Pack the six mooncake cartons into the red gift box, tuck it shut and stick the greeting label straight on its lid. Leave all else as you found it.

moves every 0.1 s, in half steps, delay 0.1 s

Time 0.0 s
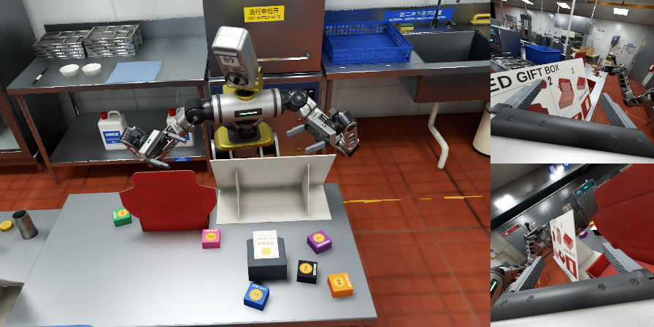C538 R425713546589507455455533417110e378765616 L532703543411507454454500589110e596757609

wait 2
R502500496502500503500
R505502490505502508500
R509504485507504515500
R511504481509504518500
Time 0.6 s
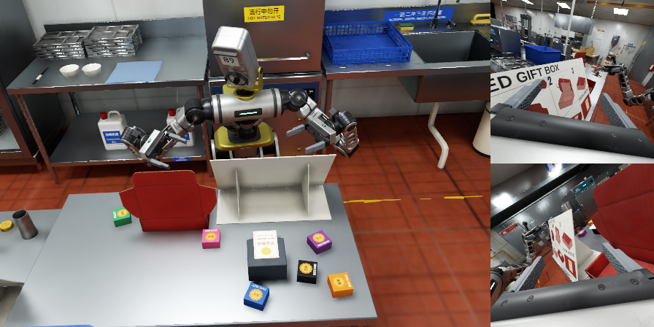C538 R426713544588512454453533418110e375761615 L532703543411507454454500589110e596757609

R511506476512506523500
R508510471513510527500e457430492
R509512470512512530500e458420494
R507514470512512533500
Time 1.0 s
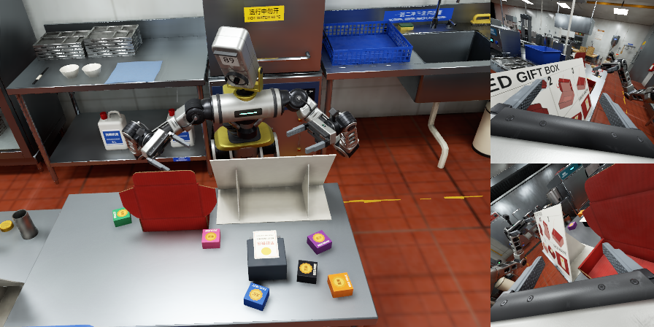C538 R428715538581533451442530424110e366747612 L532703543411507454454500589110e596757609

R501514468510514534500
R497514469510516534500
R493514471509518532500
R490512473505518530500
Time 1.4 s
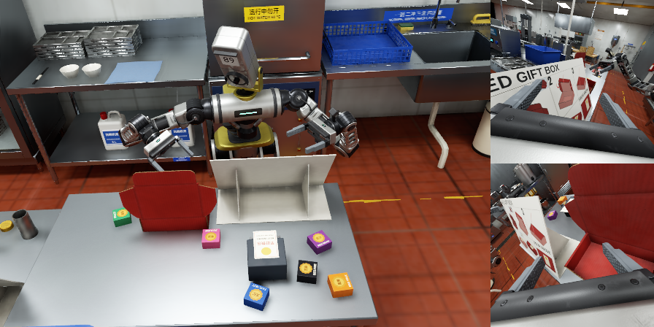C538 R428718531563556447428519434110e360726610 L532703543411507454454500589110e596757609

R488510477503514527500
R485508481503512524500
R488504484501512521500
R491502489500508514500
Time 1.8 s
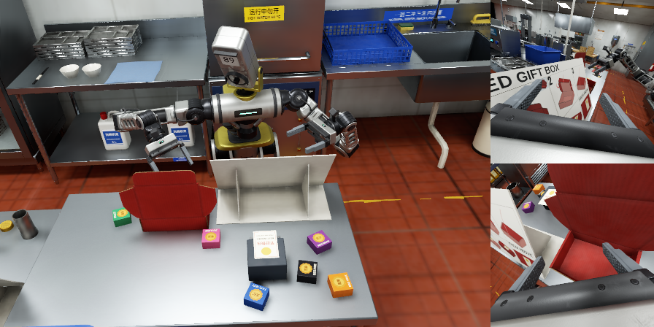C538 R426720527547567443419506442110e360713610 L532703543411507454454500589110e596757609

R494502494500504507500
R496500498499502503500
hold
hold
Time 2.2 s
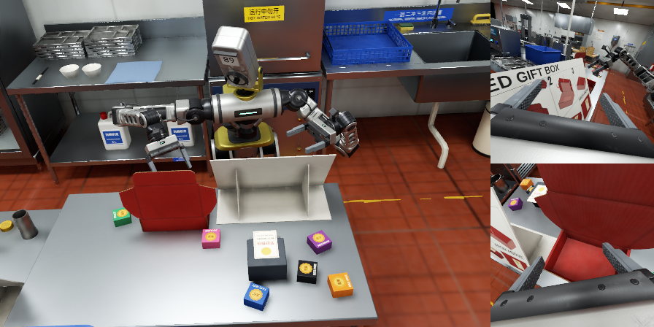C538 R425721525539571441416500445110e360708610 L532703543411507454454500589110e596757609

hold
L504496521505500490500
L507492545510500482500
R500500500 L510498560513500475500
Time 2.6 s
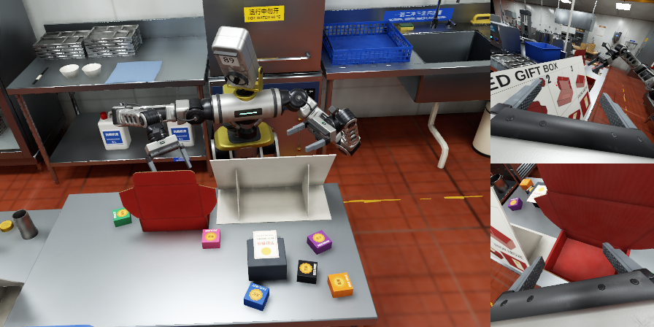C538 R425721525539570441416500445110e360708610 L533702546412513454454500589110e598755609

L513510568517500470500
L514518574517500468500
L515524576517500468500
L517530575517500468500
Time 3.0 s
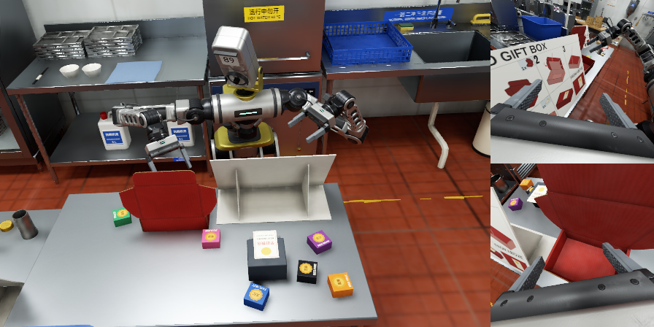C538 R425721525539570441416500445110e360708610 L536705561418537457454500589110e607745616

L517532575517500468500
L518532576517500468500e519466530
L518532576517502468500e518466531
L521532577517502468500e516462537
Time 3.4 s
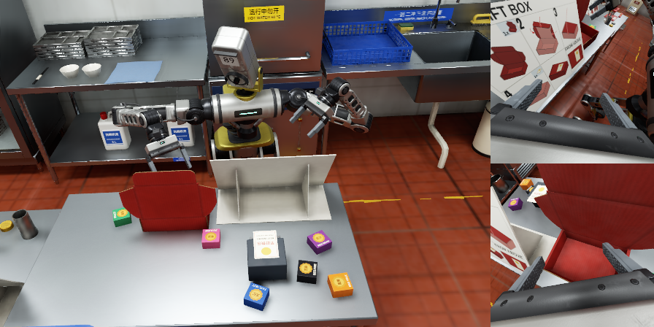C538 R425721525539570441416500445110e360708610 L540713580432564464453500588110e614734626

L521530577517500468500e515466535
L519526566515500471500
L515520552512500478500
L509510530509500487500
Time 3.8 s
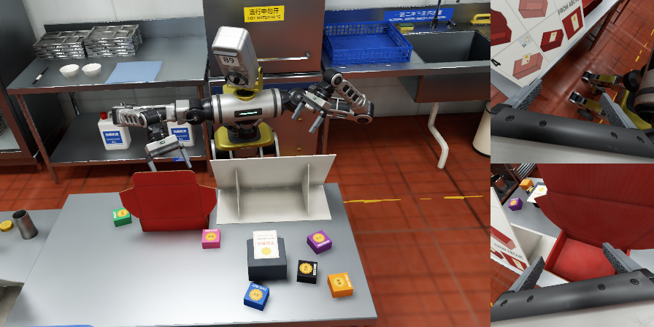C538 R425721525539570441416500445110e360708610 L544719595448581471452501588110e616727633

L504502510
L501500502500502500500
hold
hold
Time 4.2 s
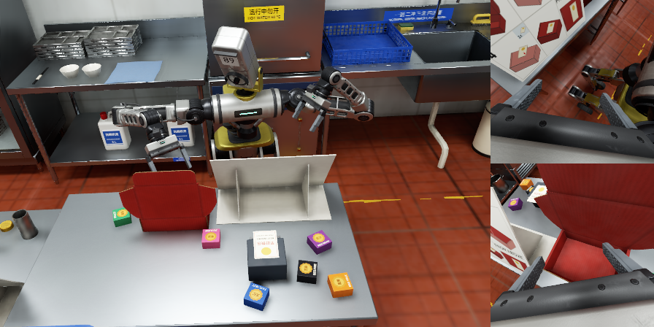C538 R425721525539570441416500445110e360708610 L545719596449582473453500588110e616727633

B500500499
B501500492
B503500480
L499500498 B505500466
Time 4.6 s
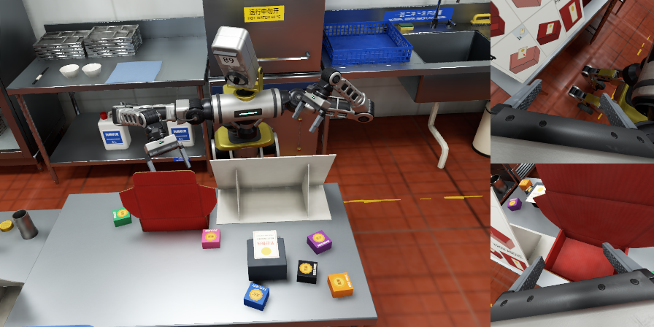C538 R421721526537570440415500448110e359708613 L543719594449582474455500589110e616727629

R498500501 B506500453
R498500501500502500500 L497500499 B507499442
R498500501 B509499434
B509500430
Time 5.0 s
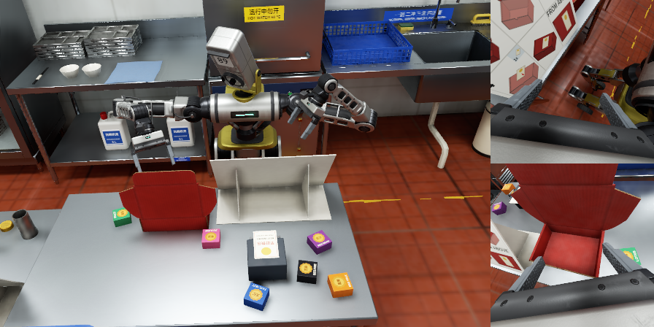C538 R405721535528570435408500461110e357709626 L535719583445582482469500595110e613727612

B509500429
B509499431
B509499436
B508500443
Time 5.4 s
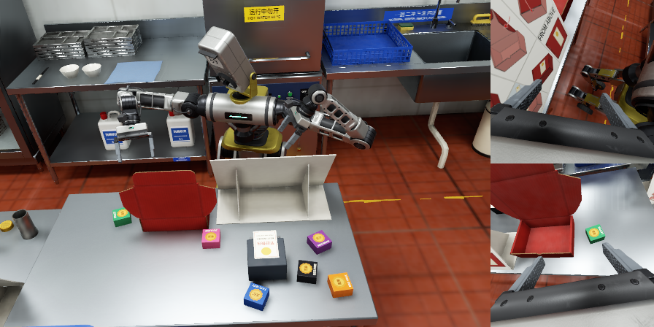C538 R383721551513570430402500482110e356709650 L521719570443582494490500600110e603726581

B506500453
B504500466
B502500480
R502500499 L502500499
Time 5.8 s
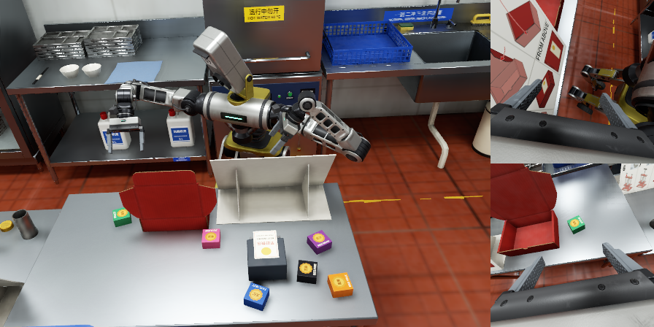C538 R372721563504570429400500495110e358709667 L511719564443582502503500600110e593726561

R502500496 L503500501
hold
R500500500
hold
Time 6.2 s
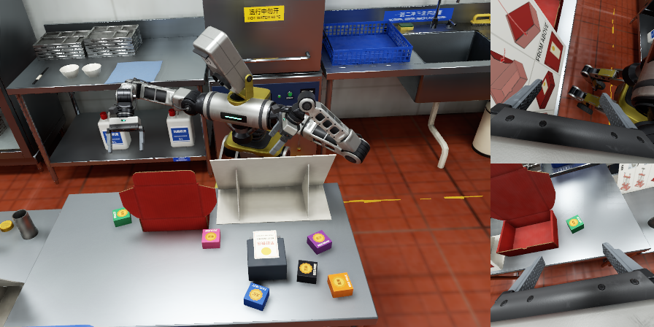C538 R372721563503571429400500495110e358708668 L511719564443582502504500600110e592727560

hold
L505476482501496502475
L510452463503492505500
L514436448506490510500
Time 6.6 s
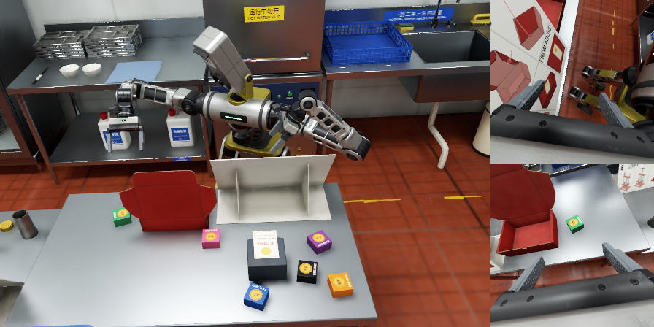C538 R372721563503570429400500496110e358708668 L512714560441581501501499600085e594722562

L516430435511488514500e504468500
L515430426514486517500
L513434423514484517500
L516438421514484517500
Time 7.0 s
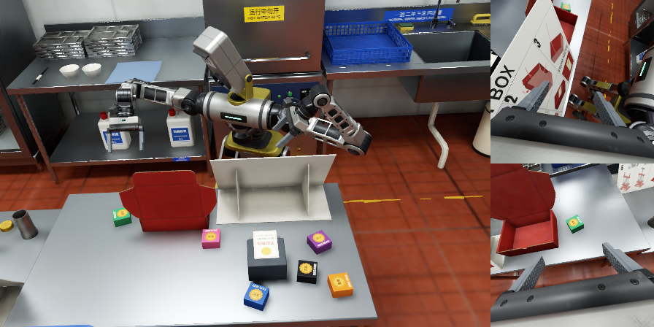C538 R372721563503570429400500496110e358708668 L515700546433574502493490599085e593718560

L518442417514484517500
L521450413512484516500e479484475
Re500500500 L522458412511486514500e484480482
Re500502500 L527470409510484512500e486480485
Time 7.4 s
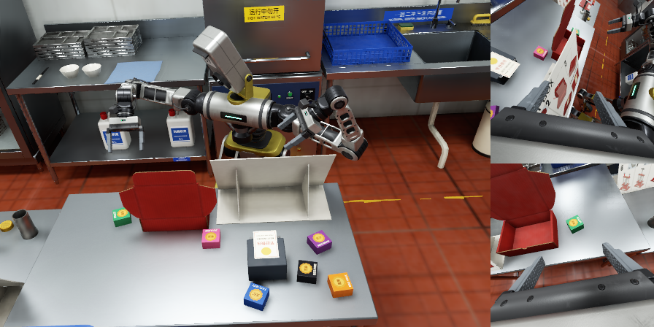C538 R372721563503570429400500496110e358708668 L521687525423564501483477596085e585715551

L531482404508482509500e484480486
Re500500500 L536496404503484505500e489480490
L540512406500484500500e489482490
L543530411496484493500
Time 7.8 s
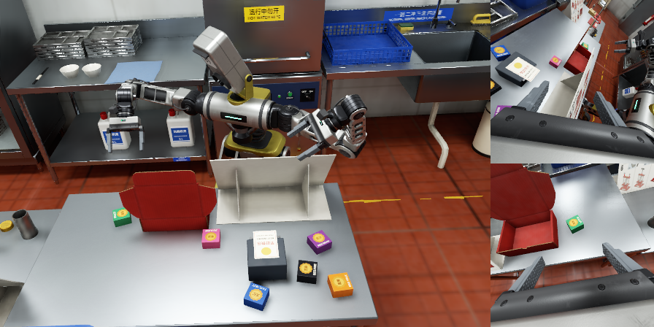C538 R372721563503570429400500496110e358708668 L529685504421560495472472592085e582711548

L543548418492484488500
L544566427491486482500
L543578437490488478500
L540586448490492478500
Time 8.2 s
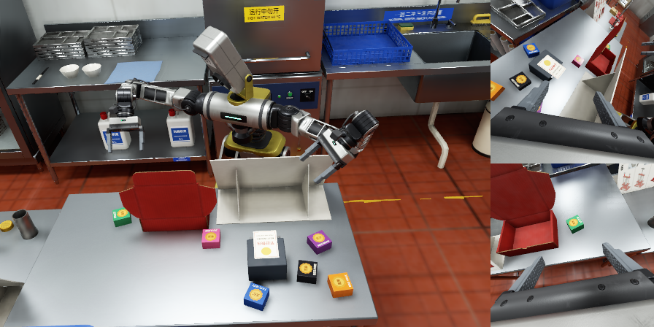C538 R372721563503570429400500496110e358708668 L538699488430569483460482590085e582712548

L540592458491494475500
L538596466493494474500
L532596475494496475500
L526598481496498479500
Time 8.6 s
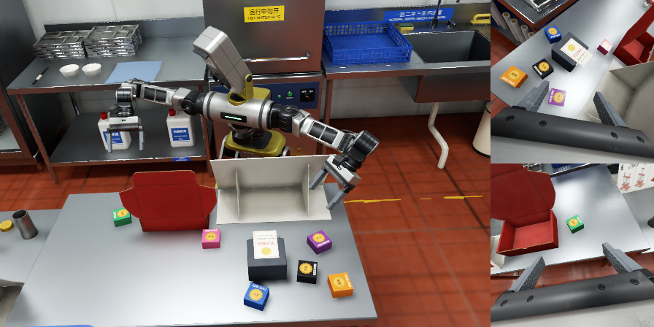C538 R372721563503570429400500495110e358708668 L546720480444580477455495589085e586717552

L522596486498500482500
L515584490500500488500
L508564495500500493500
L505538497
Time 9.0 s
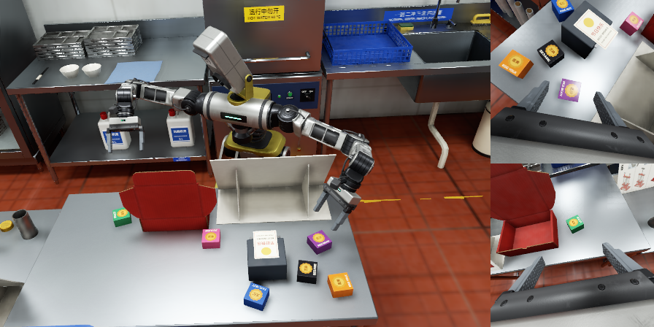C538 R372721563503570429400500495110e358708668 L550737478452584476455499589085e589720555

L502516499
hold
hold
hold
L490528499
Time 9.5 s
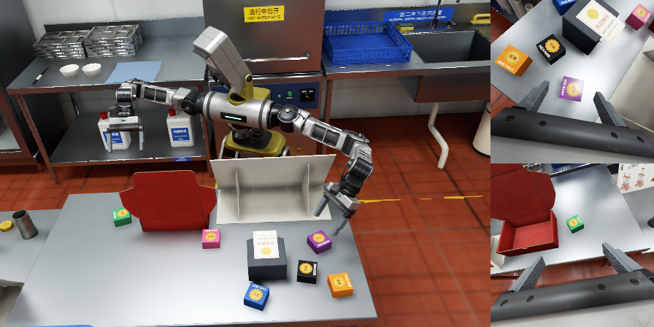C538 R372721563503570429400500496110e358708668 L550740478453585476455500589085e590720556

L480558499
L481572500
L488570500
L494564499
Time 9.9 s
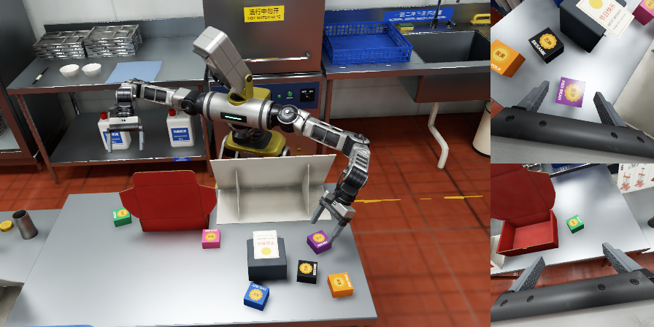C538 R372721563503570429400500496110e358708668 L547753478453585476455500589085e592723559

L497554499
L500530500
L501508502
hold
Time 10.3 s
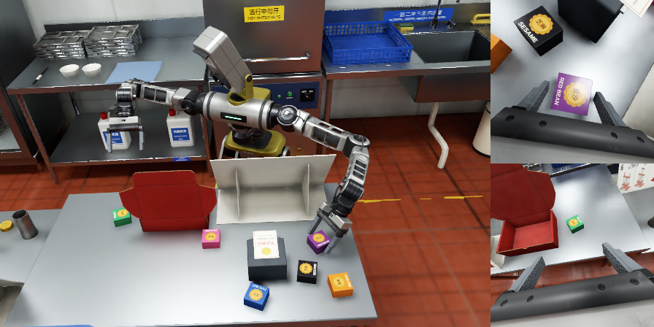C538 R372721563503570429400500496110e358708668 L546762477453585476455500589085e592724559

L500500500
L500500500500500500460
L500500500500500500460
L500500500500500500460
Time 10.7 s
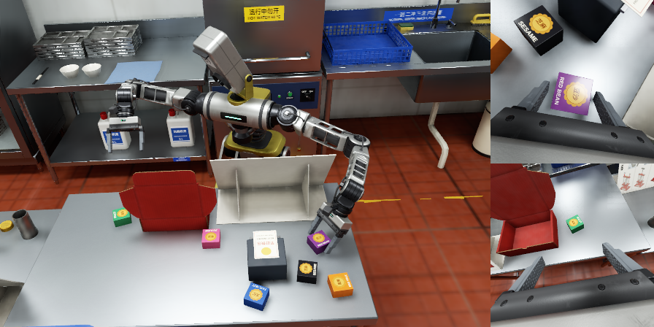C538 R372721563503570429400500496110e358708668 L546762477453585476455500589059e592724560

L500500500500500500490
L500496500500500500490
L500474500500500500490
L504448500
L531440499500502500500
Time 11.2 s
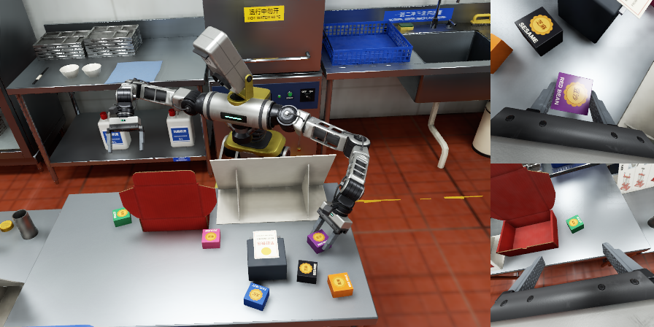C538 R372721563503570429400500496110e358708668 L546760477453585476455500589060e592723559

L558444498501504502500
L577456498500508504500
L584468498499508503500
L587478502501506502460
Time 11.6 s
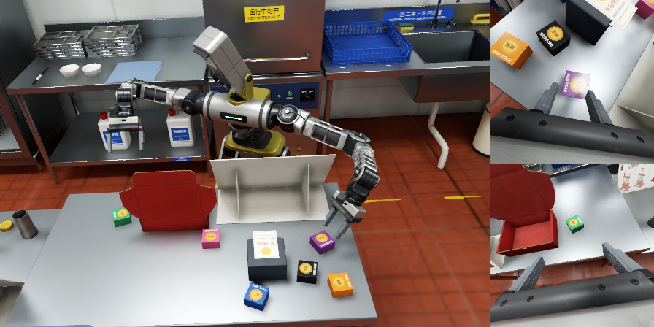C538 R372721563503570429400500496110e358708668 L560747477450584478458499591050e592721558

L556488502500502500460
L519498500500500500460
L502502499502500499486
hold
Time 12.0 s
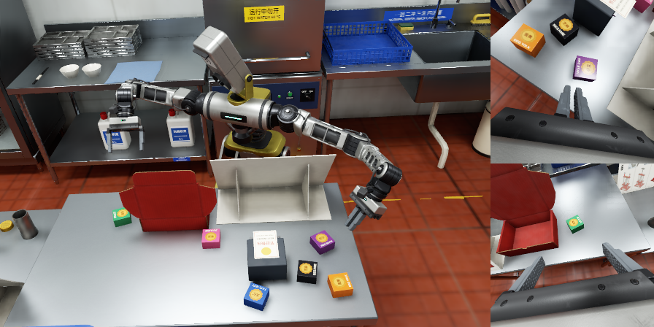C538 R372721563503570429400500496110e358708668 L570745477449583479460498592000e591720557

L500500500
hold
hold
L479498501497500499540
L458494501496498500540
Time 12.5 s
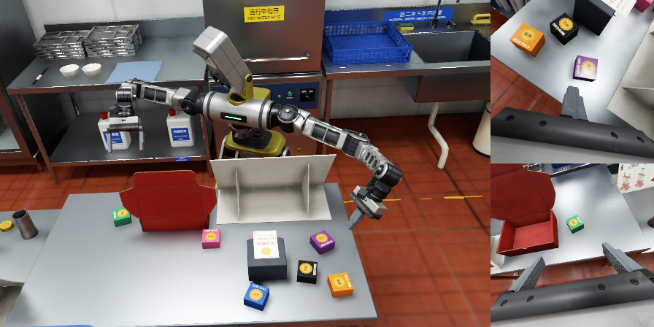C538 R372721563503570429400500496110e358708668 L569745477449584479460498592000e591720558

L440488503497494499540
L431484504501492497540
L440486503502492496537
L456490502501492497500
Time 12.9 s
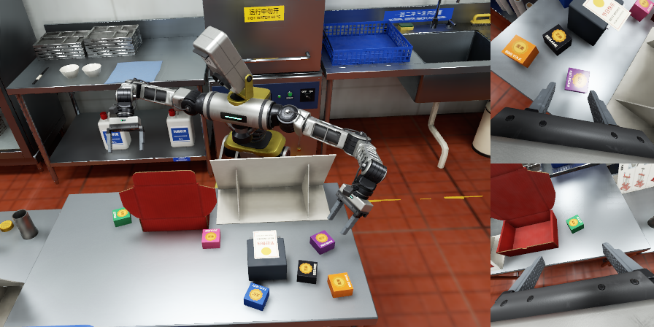C538 R372721563503570429400500496110e358708668 L558742478451584476457500590077e592720559

L473494503
L487498501
hold
hold
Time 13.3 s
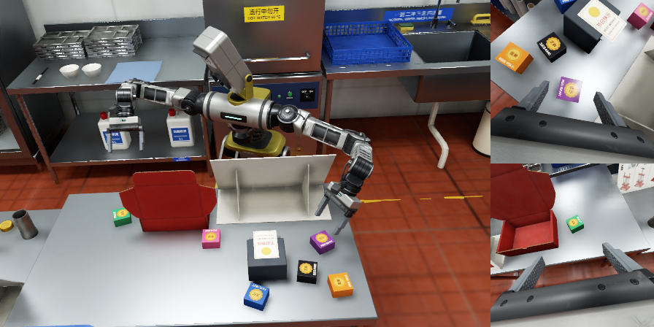C538 R372721563503570429400500496110e358708668 L551741478453585475453501588086e591720558

hold
L492528495
L486558493
L487570494502502499500
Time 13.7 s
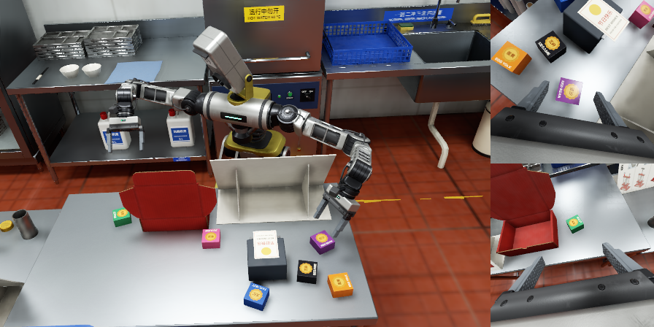C538 R372721563503570429400500496110e358708668 L549745478453585475454500589086e591721558

L491568496
L496562498
L500552500
L500528500
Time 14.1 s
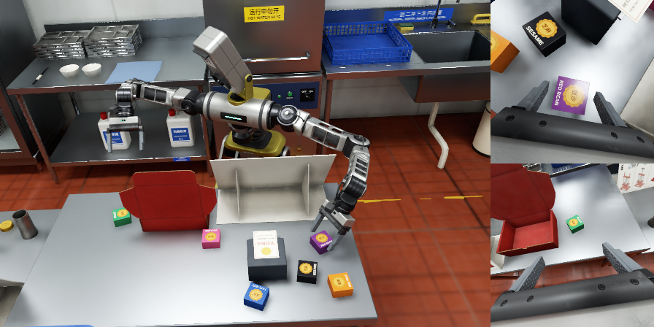C538 R372721563503570429400500496110e358708668 L548760477453585476454500589086e592724559

L500508500
hold
hold
L500500500500500500460
L500500500500500500460
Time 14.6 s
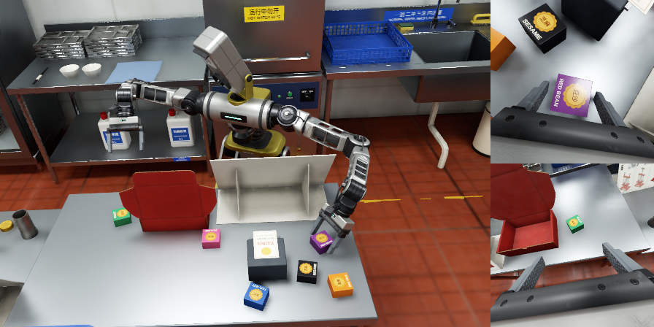C538 R372721563503570429400500496110e358708668 L548762477453585476454500589085e592724560

L500500500500500500460
L500500500500500500490
L500496500500500500490
L500474500500500500490
L506450501
